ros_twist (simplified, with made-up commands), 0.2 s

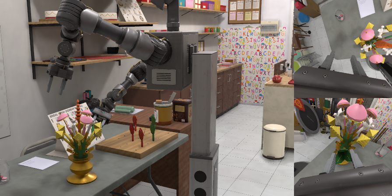R 499 17 244, -11 92 -38, 87 27 41, 42. L 534 342 498, 29 17 -94, -57 -76 -31, 51. Base. Camera -434 1707 769, 34 -92 -19, -94 -34 -2

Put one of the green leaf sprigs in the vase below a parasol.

right_twist: {linear: {x: 0.000, y: 0.022, z: -0.011}, angular: {x: 0.00, y: 0.00, z: 0.00}}
right_gripper: {position: 0.032}
left_twist: {linear: {x: 0.000, y: 0.000, z: 0.000}, angular: {x: 0.00, y: 0.00, z: 0.00}}
left_gripper: {position: 0.051}
cmd_vel: {linear: {x: 0.000, y: 0.000}, angular: {z: 0.00}}
